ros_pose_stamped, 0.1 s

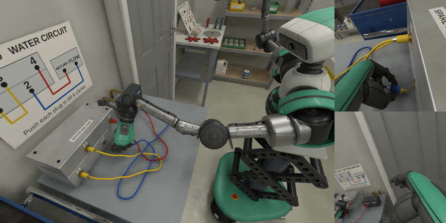R 446 -248 470, 24 82 -52, 97 -16 18, 96, tips 15 -12 123, 21 106 124, 4 106 125, -13 107 122, -28 104 102. L 693 441 21, 36 6 -93, 46 -88 12, 0, tips 12 -35 123, 26 -56 125, 6 -44 69, -10 -40 61, -20 -39 55. Base. Camera 325 718 603, 31 -66 -68, -91 -41 -1
right_pose: {position: {x: 0.4458, y: -0.2482, z: 0.4704}, orientation: {x: -0.637, y: -0.596, z: -0.420, w: 0.249}}
right_gripper: {position: 0.0960}
right_thumb: {thumb_x: 0.0150, thumb_y: -0.0120, thumb_z: 0.1231}
right_index: {index_x: 0.0211, index_y: 0.1056, index_z: 0.1242}
right_middle: {middle_x: 0.0040, middle_y: 0.1062, middle_z: 0.1253}
right_ring: {ring_x: -0.0125, ring_y: 0.1067, ring_z: 0.1216}
right_little: {little_x: -0.0281, little_y: 0.1044, little_z: 0.1022}
left_pose: {position: {x: 0.6933, y: 0.4412, z: 0.0205}, orientation: {x: 0.951, y: 0.245, z: 0.187, w: 0.015}}
left_gripper: {position: 0.0000}
left_thumb: {thumb_x: 0.0115, thumb_y: -0.0354, thumb_z: 0.1233}
left_index: {index_x: 0.0258, index_y: -0.0559, index_z: 0.1250}
left_middle: {middle_x: 0.0059, middle_y: -0.0440, middle_z: 0.0690}
left_ring: {ring_x: -0.0096, ring_y: -0.0400, ring_z: 0.0608}
left_little: {little_x: -0.0205, little_y: -0.0390, little_z: 0.0549}
base: {forward: 0.0000, left: 0.0000, turn_left: 0.000}

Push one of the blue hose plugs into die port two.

right_pose: {position: {x: 0.4455, y: -0.2481, z: 0.4705}, orientation: {x: -0.637, y: -0.596, z: -0.420, w: 0.250}}
left_pose: {position: {x: 0.6935, y: 0.4421, z: 0.0232}, orientation: {x: 0.952, y: 0.236, z: 0.195, w: 0.016}}
left_thumb: {thumb_x: 0.0176, thumb_y: -0.0563, thumb_z: 0.1153}
left_index: {index_x: 0.0194, index_y: -0.0368, index_z: 0.1155}
left_middle: {middle_x: 0.0059, middle_y: -0.0440, middle_z: 0.0668}
left_ring: {ring_x: -0.0097, ring_y: -0.0401, ring_z: 0.0586}
left_little: {little_x: -0.0205, little_y: -0.0389, little_z: 0.0532}
base: {forward: 0.0001, left: 0.0000, turn_left: 0.000}
